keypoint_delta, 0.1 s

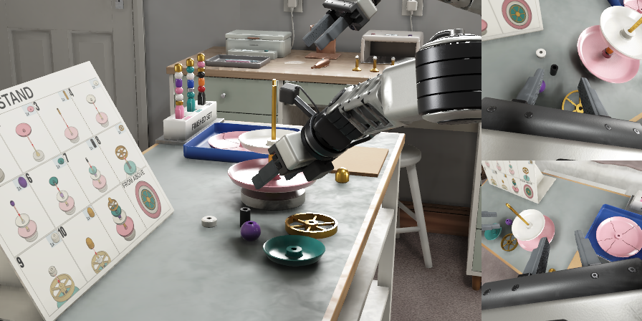R 148 214 1492, -71 64 -29, -37 0 93, 42. L 54 382 1146, -50 64 58, 76 0 65, 56. Base. Camera 484, 0 30 96, 100 0 0

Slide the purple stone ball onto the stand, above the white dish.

R500500500 L495530464492500497497500492 B500500500
